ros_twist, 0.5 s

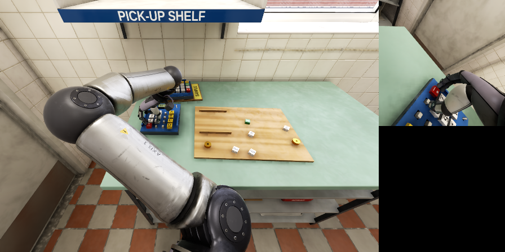R 389 -415 59, -3 -1 -100, 93 38 -3, 32, tips 13 17 105, 20 61 106, 6 61 105, -9 33 55. Base. Head -67 45. Camera 83 -77 458, 28 -65 -70, -92 -39 0

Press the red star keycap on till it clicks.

twist: {linear: {x: -0.002, y: -0.001, z: -0.045}, angular: {x: 0.00, y: 0.00, z: 0.00}}
gripper: {position: 0.032}
thumb: {thumb_x: 0.000, thumb_y: 0.000, thumb_z: 0.000}
index: {index_x: 0.000, index_y: 0.000, index_z: 0.000}
middle: {middle_x: 0.000, middle_y: 0.000, middle_z: 0.000}
ring: {ring_x: 0.000, ring_y: 0.000, ring_z: 0.000}
cmd_vel: {linear: {x: 0.000, y: 0.000}, angular: {z: 0.000}}
head: {pan: 0.00, tilt: 0.00}
